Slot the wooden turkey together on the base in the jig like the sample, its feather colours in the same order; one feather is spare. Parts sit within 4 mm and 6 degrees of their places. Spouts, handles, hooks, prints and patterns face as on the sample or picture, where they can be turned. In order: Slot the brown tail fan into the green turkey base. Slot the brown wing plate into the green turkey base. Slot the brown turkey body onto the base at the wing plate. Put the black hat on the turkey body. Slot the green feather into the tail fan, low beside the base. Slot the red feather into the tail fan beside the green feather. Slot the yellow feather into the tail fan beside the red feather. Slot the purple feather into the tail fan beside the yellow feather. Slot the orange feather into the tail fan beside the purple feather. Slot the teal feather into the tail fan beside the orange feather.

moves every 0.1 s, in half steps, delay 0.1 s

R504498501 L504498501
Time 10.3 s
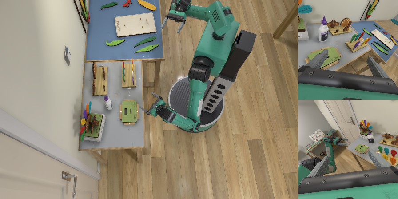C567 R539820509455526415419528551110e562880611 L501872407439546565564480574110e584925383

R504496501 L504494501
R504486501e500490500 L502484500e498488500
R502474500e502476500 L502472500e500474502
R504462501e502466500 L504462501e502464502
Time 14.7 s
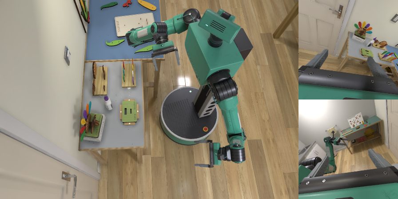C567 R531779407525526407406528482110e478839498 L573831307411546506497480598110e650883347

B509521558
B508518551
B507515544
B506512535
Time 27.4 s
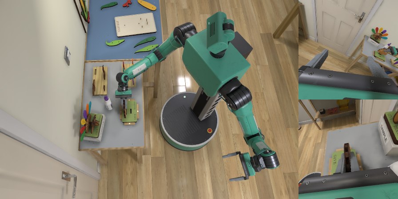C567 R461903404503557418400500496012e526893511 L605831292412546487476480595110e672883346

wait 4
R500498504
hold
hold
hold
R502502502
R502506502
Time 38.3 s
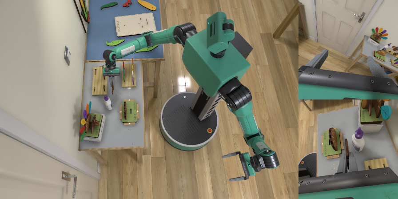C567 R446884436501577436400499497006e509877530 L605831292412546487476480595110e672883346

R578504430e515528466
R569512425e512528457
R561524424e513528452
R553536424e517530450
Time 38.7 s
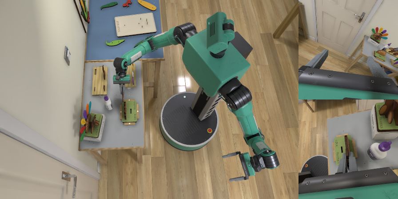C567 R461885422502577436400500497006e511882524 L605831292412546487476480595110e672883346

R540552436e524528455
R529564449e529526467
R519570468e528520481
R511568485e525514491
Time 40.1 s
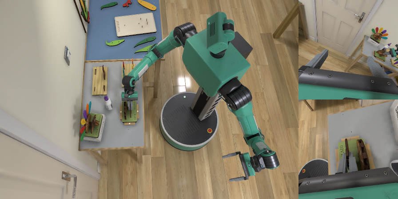C567 R472910405502577436400500497006e521891514 L605831292412546487476480595110e672883346

R500508502
R500508502
R500508502
R500510502
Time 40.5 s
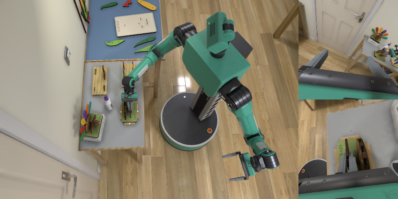C567 R471912405502577436400500497006e522891514 L605831292412546487476480595110e672883346

R500514502502500500500
R500516502
R500520502
R500524502
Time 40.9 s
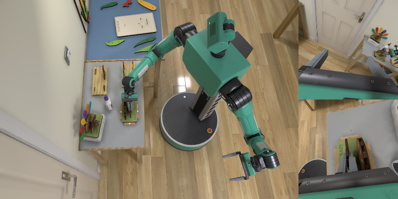C567 R471912405502577436400500497006e522891515 L605831292412546487476480595110e672883346

R500528500
R500526500
R500528500
R500530500
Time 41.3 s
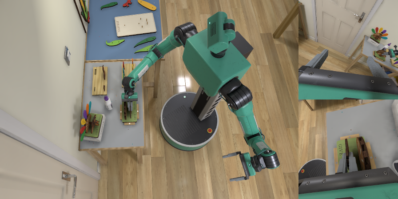C567 R471914405502577436400500497006e522891515 L605831292412546487476480595110e672883346

R500532498
R500532498
R500530498
R500528498504500500500
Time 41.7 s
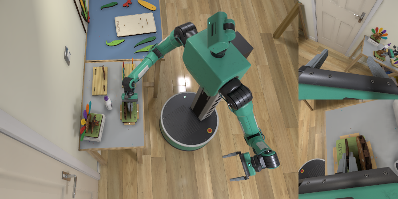C567 R471916405502577436400500497006e522891514 L605831292412546487476480595110e672883346

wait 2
R500528498
R500532498
R500534498
hold
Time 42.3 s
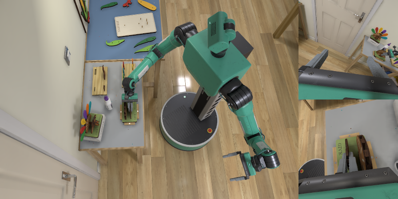C567 R471917405502577436400500496006e522891514 L606831292412546487476480595110e672883346

R500532496
hold
hold
R500514500
R500500502502500500510
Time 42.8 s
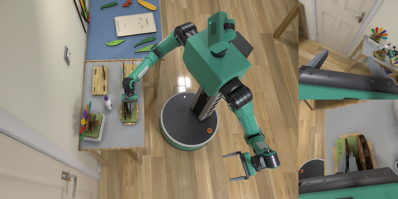C567 R471917405502577436400499496006e522891514 L606831292412546487476480595110e672883346

R500496502
R500496502
hold
R503494506e504502498
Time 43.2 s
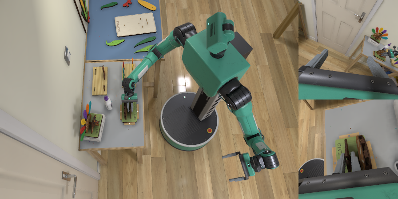C567 R471916404502577436400500496016e522891515 L605831292412546487476480595110e672883346

R500480518e501498508
R499464532e496490522
R496452545
R495446553
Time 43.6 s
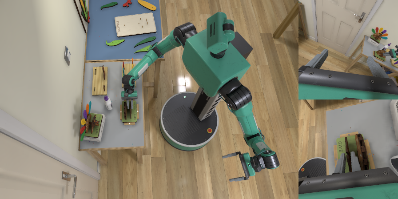C567 R471909411502577436400500497016e522889519 L605831292412546487476480595110e672883346

R485444568498500500500
R476446581498500498509e492470559
R464456588498500498500e496468559
R457466591e496466559
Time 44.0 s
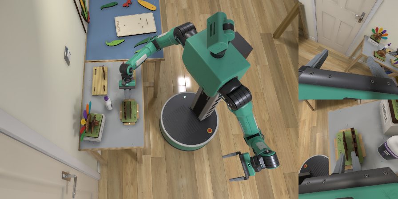C567 R465898427502576435400500497025e520883532 L605831292412546487476480595110e672883346

R453474593496500500500e497466557
R451478591e499466552
R448480589496500500500e498468544
R448482589e498468538
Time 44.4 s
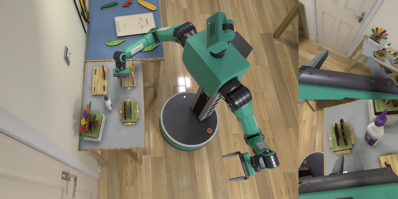C567 R454893448502575433400500497025e520875544 L605831292412546487476480595110e672883346

R449484591498500500500e497470534
R449482591498500500500e497472530
R451484591496500498500e494474525
R448484589e490474521
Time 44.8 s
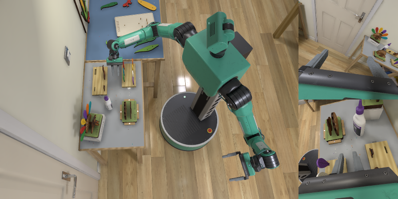C567 R444890465502573432400500497025e520870550 L605831292412546487476480595110e672883346

R446492588498500500500e485476515
R442500584e481478510
R437514578498500500500e472482499
R436528567498500500500
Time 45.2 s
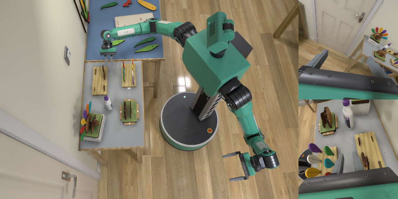C567 R429890487503572430400500496025e515864553 L605831292412546487476480595110e672883346

R446538545
R458540526
R475536507500500502500
R485530493
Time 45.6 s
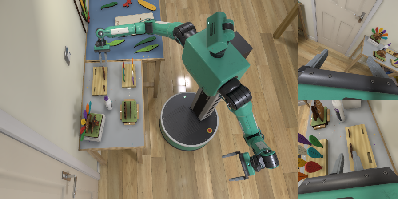C567 R419898493503571430400500496025e509863549 L605831292412546487476480595110e672883346

R495516492
hold
hold
hold
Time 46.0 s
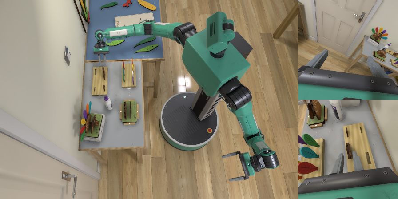C567 R418901492503571430400500496025e508864548 L605831292412546487476480595110e672883346

hold
hold
hold
R504498500
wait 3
R501510490
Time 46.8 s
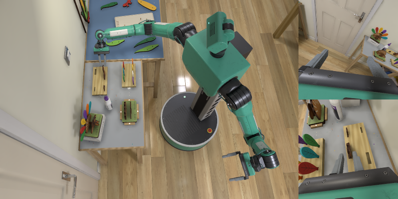C567 R418901492502571430400500496025e509864548 L605831292412546487476480595110e672883346

R500522478498502500500
R499528472
R501528472
R503524474
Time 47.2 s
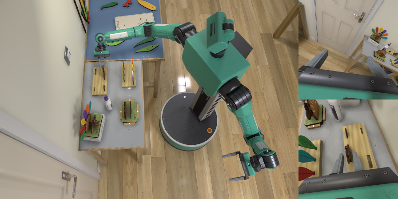C567 R418907487502571429400500497025e508867544 L605831292412546487476480595110e672883346

R502518480
R503510490
Re501506492
hold
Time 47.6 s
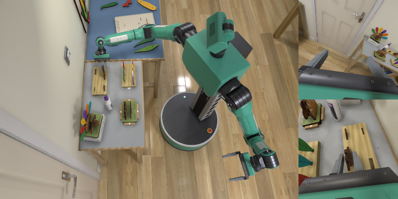C567 R418910484502571429400500497025e508869542 L605831292412546487476480595110e672883346

R502498500500500500475
hold
hold
hold
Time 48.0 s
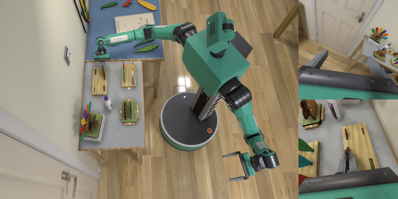C567 R418910484502571429400500497006e508869542 L605831292412546487476480595110e672883346

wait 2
R502474500502500500500
R504452498504504502500
R513440487508512501500
R524438476514518499500e514490525
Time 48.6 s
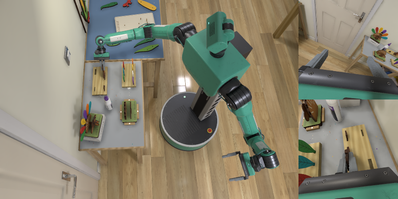C567 R419903483500573431400500500006e509867546 L605831292412546487476480595110e672883346

R531440465520524498500e512490523
R538446456522528498500e508488519
R541454452520530496500e501490512
R541462450520530496500e492492503
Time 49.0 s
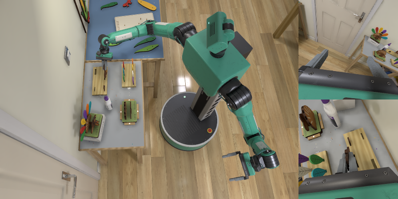C567 R426891474489582444402499519006e511864550 L605831292412546487476480595110e672883346

R542468452518530494500e485496491
R542470452517532492500e480502482
R543474450515534492500
R545476447512534495500
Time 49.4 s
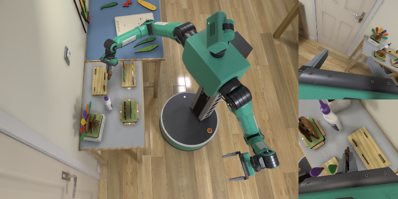C567 R434885465482589458408500539006e508864548 L605831292412546487476480595110e672883346

R545478445508536495500
R545478445506536495500e481528446
R547480443504536496500
R547482443500536500500e479518450
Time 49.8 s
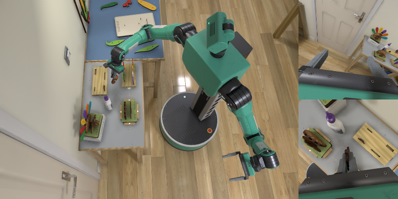C567 R444879451475592471424500565006e503870536 L605831292412546487476480595110e672883346

R546484441496536504500e474500464
R545486443494536505500e469492469
R543488444493536509500e467490467
R543492442493534511500e468494459
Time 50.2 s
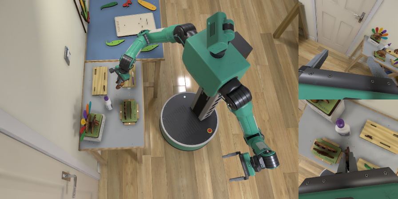C567 R454876437465591477445500584006e496869528 L605831292412546487476480595110e672883346

R543494442491532515500e469496453
R543496444492532517500e470498445
R543500444492532519500e471500434
R543506442494530519500e467492429
